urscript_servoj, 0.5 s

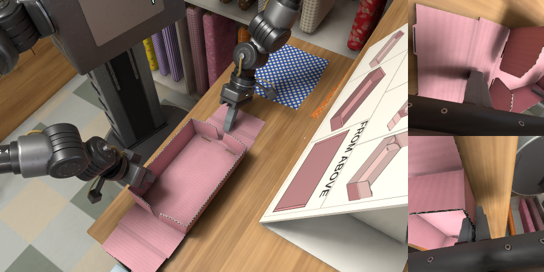R joints 96 50 -112 126 -47 -2 53, 426 -191 43, 4 45 -89, -94 -29 -19, 2. L joints 107 21 -147 127 -3 -21 -173, 427 73 17, 17 -55 -82, 23 -78 58, 0. Torso joints 625. Base. Camera 908 -316 887, -48 30 -83, 63 78 -8
servoj([1.6709, 0.8651, -1.9487, 2.2036, -0.8243, -0.0354, 0.9318]) # right
rq_move(249) # right
servoj([1.8682, 0.3622, -2.5610, 2.2127, -0.0504, -0.3687, -3.0155]) # left
rq_move(255) # left
set_torso([0.625])
set_base([0.000, 0.000, 0.0000])

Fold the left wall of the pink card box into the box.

servoj([1.8791, 0.6160, -1.9267, 2.3252, -1.0796, -0.0674, 1.3045]) # right
rq_move(254) # right
servoj([1.8594, 0.3562, -2.5625, 2.2032, -0.0529, -0.3672, -3.0136]) # left
set_base([0.000, 0.000, -0.0001])
